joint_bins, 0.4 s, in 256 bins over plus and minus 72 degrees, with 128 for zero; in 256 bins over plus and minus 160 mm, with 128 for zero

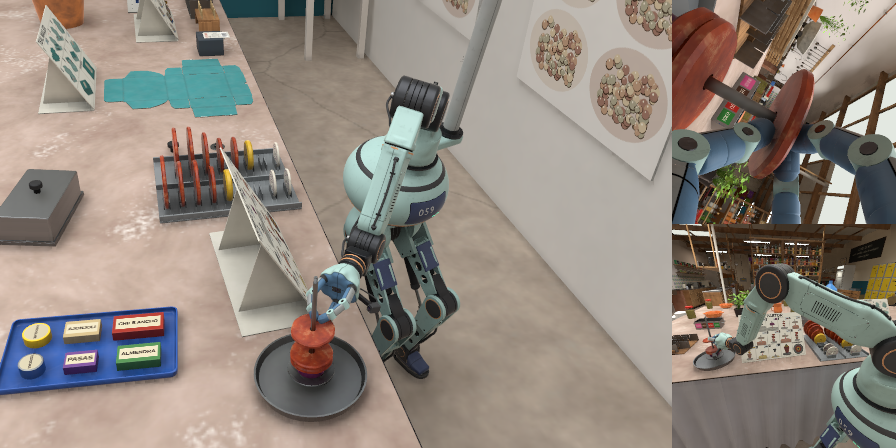R joints 53 53 91 8 -53 4, 407 -664 147, 50 -86 -11, 6 -9 99, 6, tips 0 -15 146, 7 6 144, -6 6 145. Torso joints 237. Base. Camera 1196 -1258 1060, -65 51 -56, 58 81 6

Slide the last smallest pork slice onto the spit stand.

128 132 126 128 128 128 1 128 128 128 128 128 128 128 128 128 128 128 128 128
